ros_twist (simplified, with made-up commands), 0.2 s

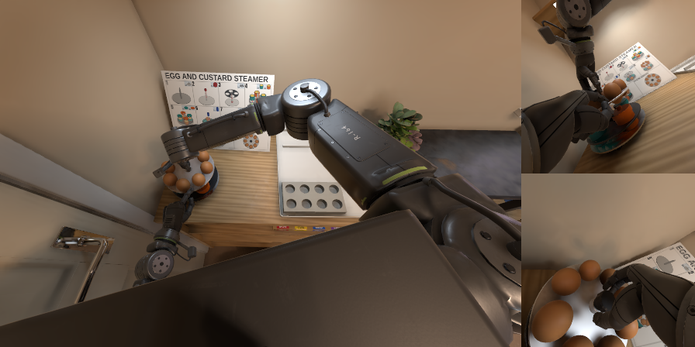R 495 152 134, 0 -1 -100, 89 45 0, 38, tips 12 14 104, 20 64 105, 5 64 105, -9 34 54, -18 33 48. L 370 159 67, 56 -30 -77, -78 11 -61, 0, tips 28 -65 79, 24 -92 102, 4 -33 53, -8 -32 50, -19 -32 46. Base. Head -15 60. Camera 116 -15 632, 48 -13 -87, -26 -97 0

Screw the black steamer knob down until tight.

right_twist: {linear: {x: -0.001, y: -0.008, z: 0.004}, angular: {x: -0.01, y: 0.01, z: 1.73}}
right_gripper: {position: 0.038}
right_thumb: {thumb_x: 0.000, thumb_y: 0.000, thumb_z: 0.000}
right_index: {index_x: 0.000, index_y: 0.000, index_z: 0.000}
right_middle: {middle_x: 0.000, middle_y: 0.000, middle_z: 0.000}
right_ring: {ring_x: 0.000, ring_y: 0.001, ring_z: 0.005}
right_little: {little_x: -0.004, little_y: -0.001, little_z: 0.007}
left_twist: {linear: {x: 0.000, y: 0.000, z: 0.000}, angular: {x: 0.00, y: 0.00, z: 0.00}}
left_gripper: {position: 0.000}
left_thumb: {thumb_x: 0.000, thumb_y: 0.000, thumb_z: 0.000}
left_index: {index_x: 0.000, index_y: 0.000, index_z: 0.000}
left_middle: {middle_x: 0.000, middle_y: 0.000, middle_z: 0.000}
left_ring: {ring_x: 0.000, ring_y: 0.000, ring_z: 0.000}
left_little: {little_x: 0.000, little_y: 0.000, little_z: 0.000}
cmd_vel: {linear: {x: 0.000, y: 0.000}, angular: {z: 0.00}}
head: {pan: 0.00, tilt: 0.00}
